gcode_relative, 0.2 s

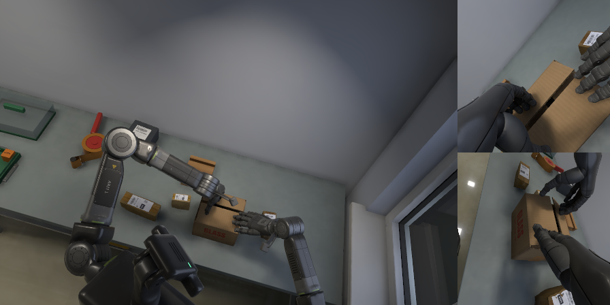R 495 -95 130, -1 -8 -100, 14 99 -8, 28, tips 56 103 75, 26 140 101, 6 153 103, -18 145 97, -40 122 87. L 498 102 155, -17 -2 -99, -98 -12 17, 68, tips 15 -5 124, 21 -87 125, 4 -88 125, -12 -89 122, -27 -91 109. Base. Camera -179 -203 1387, 58 25 -77, 57 -81 16

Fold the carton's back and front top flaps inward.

T1 G91 G1 X-8.2 Y-14.5 Z21.6 A0.0 B0.0 C0.0 S27.2
T2 G91 G1 X0.0 Y0.7 Z25.5 A0.0 B0.0 C0.0 S67.1
